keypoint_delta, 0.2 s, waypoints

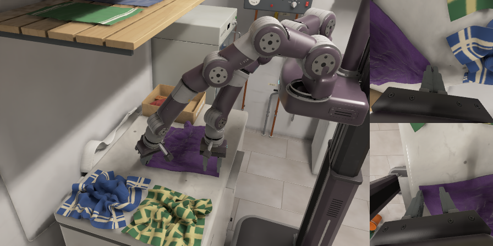R 121 778 892, 1 100 1, -99 1 17, 40. L -138 766 912, -28 92 26, -78 -7 -62, 4. Base. Camera 812, 1 54 84, 100 -2 0

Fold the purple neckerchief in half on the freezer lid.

R501513500498500500498500500 L500500500496500497503500503 B500500500
